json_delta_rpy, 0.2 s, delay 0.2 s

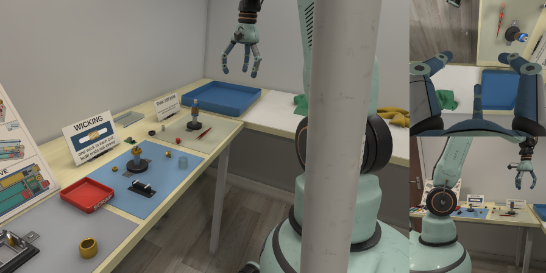R 375 -269 236, -1 1 -100, 98 -18 -1, 90, tips 0 -58 147, 44 25 147, -44 25 147. Base. Camera -126 475 407, 59 -68 -44, -73 -68 6

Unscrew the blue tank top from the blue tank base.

{"arm": {"position": {"x": 18.6, "y": 11.3, "z": -8.3}, "rotation": {"roll": -0.1, "pitch": 0.2, "yaw": -21.3}, "grip": 0.41, "thumb": {"thumb_x": 0.0, "thumb_y": 4.9, "thumb_z": 0.0}, "index": {"index_x": -6.7, "index_y": -3.3, "index_z": 0.0}, "middle": {"middle_x": 6.7, "middle_y": -3.3, "middle_z": 0.0}}}
